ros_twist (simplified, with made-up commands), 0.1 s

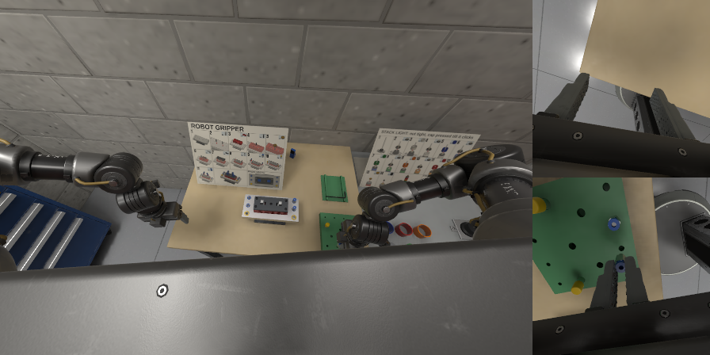R 231 -296 82, 0 0 -100, -99 15 0, 11. L 335 316 151, 0 0 -100, 0 -100 0, 76. Base. Camera 117 -5 795, 51 -3 -86, -6 -100 0

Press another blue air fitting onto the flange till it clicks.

right_twist: {linear: {x: 0.096, y: 0.186, z: 0.065}, angular: {x: 0.00, y: 0.00, z: 0.00}}
right_gripper: {position: 0.000}
left_twist: {linear: {x: 0.000, y: 0.000, z: 0.000}, angular: {x: 0.00, y: 0.00, z: 0.00}}
left_gripper: {position: 0.076}
cmd_vel: {linear: {x: 0.000, y: 0.000}, angular: {z: 0.00}}
